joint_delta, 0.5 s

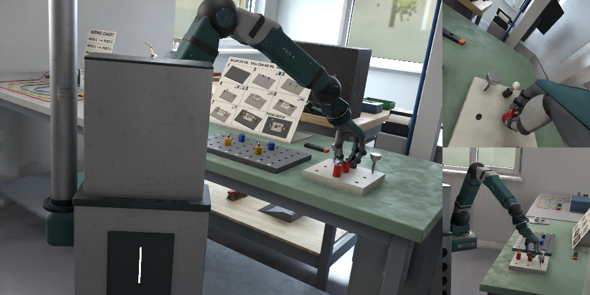R joints 75 18 104 21 0, 220 -551 908, 0 0 -100, 26 -97 0, 15, tips 16 31 124, 21 62 125, 4 62 125. Torso joints 480. Base. Camera -976 -55 1272, 96 -10 -28, -8 -99 9

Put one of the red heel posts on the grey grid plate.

R497483487530502485t501511497i500492498m500496499 B500500500
